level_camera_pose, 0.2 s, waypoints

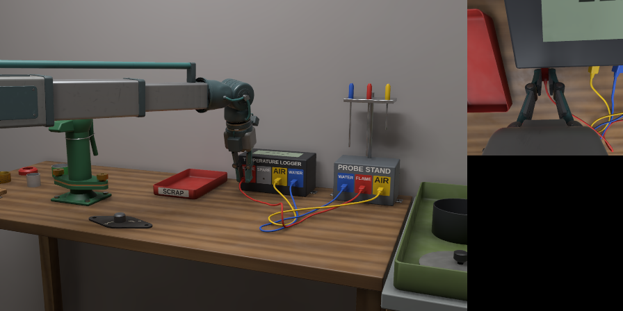R 25 348 1394, 9 97 23, 92 0 -39, 12. Base. Camera 400, 0 21 98, 100 1 0
R506587599509597523592500461012 B500500500

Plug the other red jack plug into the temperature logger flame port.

R508587603510597524592500461000
